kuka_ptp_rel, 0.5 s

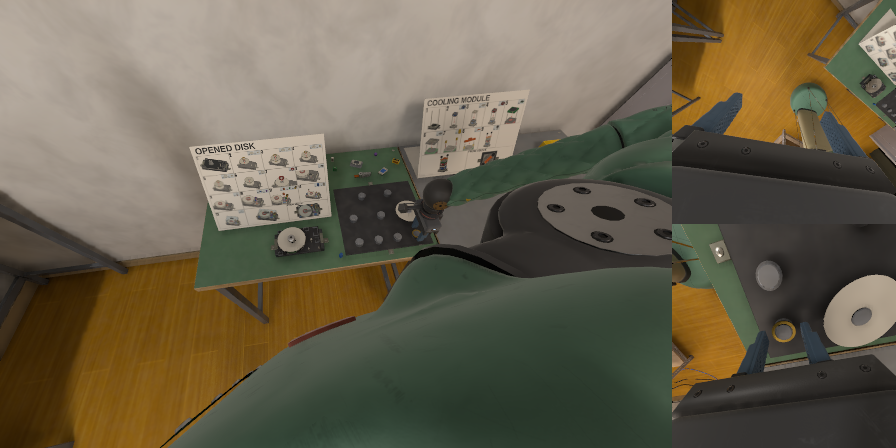R joints 70 94 -121 131 -128 53 -17, 331 -511 30, 0 0 -100, 92 -39 0, 45. L joints 159 77 -134 117 113 -106 38, 549 498 642, 0 0 -100, 0 -100 0, 110. Torso joints 870. Base. Head -32 58. Camera 116 -37 770, 45 -28 -85, -52 -85 0

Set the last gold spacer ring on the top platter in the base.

R: PTP_REL {A1 -0.31, A2 -0.50, A3 -0.18, A4 -0.43, A5 -0.31, A6 -0.42, A7 0.40}
R: GRIP(5.5)
